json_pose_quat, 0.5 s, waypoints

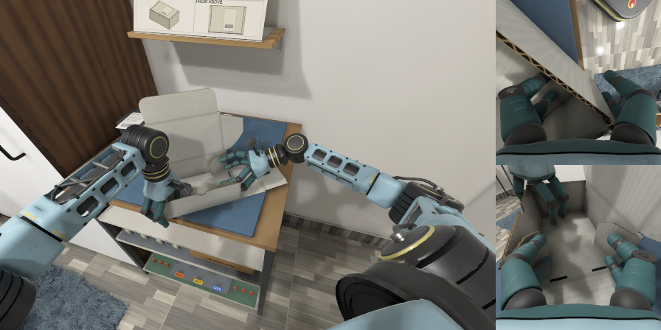R 526 -232 54, 43 82 -38, 89 -46 1, 84, tips 19 -52 131, 19 48 131, -19 50 131, -19 -50 131. L 516 -52 28, -2 2 -100, -52 86 3, 70, tips 19 43 129, 19 -43 129, -19 -44 129, -19 43 129. Base. Head -33 43. Camera 119 -46 507, 61 -40 -68, -54 -84 0
{"right": {"position": [0.526, -0.232, 0.054], "rotation": [0.287, -0.708, -0.435, -0.477], "gripper": 0.084, "thumb": [0.019, -0.052, 0.131], "index": [0.019, 0.048, 0.131], "middle": [-0.019, 0.050, 0.131], "ring": [-0.019, -0.050, 0.131]}, "left": {"position": [0.516, -0.052, 0.028], "rotation": [0.005, 0.269, -0.963, -0.012], "gripper": 0.070, "thumb": [0.019, 0.043, 0.129], "index": [0.019, -0.043, 0.129], "middle": [-0.019, -0.044, 0.129], "ring": [-0.019, 0.043, 0.129]}, "base": [0.000, 0.000, 0.000], "head": [-0.575, 0.752]}

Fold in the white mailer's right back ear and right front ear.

{"right": {"position": [0.531, -0.233, 0.052], "rotation": [0.286, -0.709, -0.434, -0.477], "gripper": 0.090, "thumb": [0.018, -0.052, 0.132], "index": [0.019, 0.050, 0.132], "middle": [-0.019, 0.047, 0.132], "ring": [-0.019, -0.047, 0.132]}, "left": {"position": [0.515, -0.052, 0.019], "rotation": [0.009, 0.270, -0.962, -0.027], "gripper": 0.078, "index": [0.019, -0.051, 0.129], "middle": [-0.019, -0.045, 0.129]}}
